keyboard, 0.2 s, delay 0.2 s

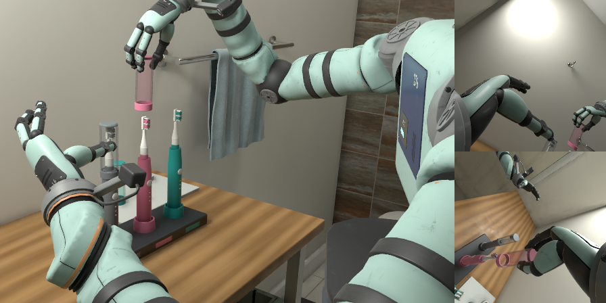R -133 148 951, -24 96 12, -54 -3 -84, 23, tips 13 22 104, 17 57 105, 3 57 105. L -184 189 666, 13 -17 98, 90 44 -4, 81, tips 13 10 103, 18 -89 104, 3 -89 105. Camera 482, 1 30 95, 100 -5 0

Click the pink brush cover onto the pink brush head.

R> x15
